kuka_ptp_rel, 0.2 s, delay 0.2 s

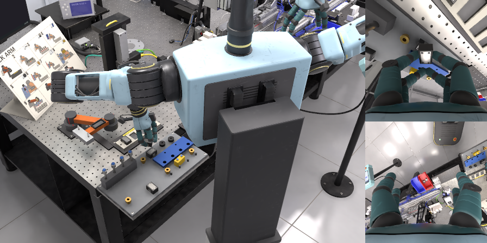R joints 36 120 -11 131 -53 95 120, 291 -347 496, 0 0 -100, 0 100 0, 112, tips 19 -66 131, 19 66 131, -19 66 131, -19 -66 131. L joints 66 50 -110 100 -100 50 29, 364 178 73, -12 -21 -97, 92 -39 -3, 20, tips 19 17 130, 19 -19 131, -19 -6 126, -19 6 126. Torso joints 923. Base. Camera -758 396 1180, 71 -22 -67, -30 -95 0

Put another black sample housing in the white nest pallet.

R: PTP_REL {A1 0.19, A2 0.05, A3 -0.13, A4 0.07, A5 0.03, A6 0.01, A7 -0.02}
L: PTP_REL {A1 -1.90, A2 -10.17, A3 2.48, A4 -19.37, A5 5.15, A6 6.28, A7 -21.14}
L: GRIP(4.8)
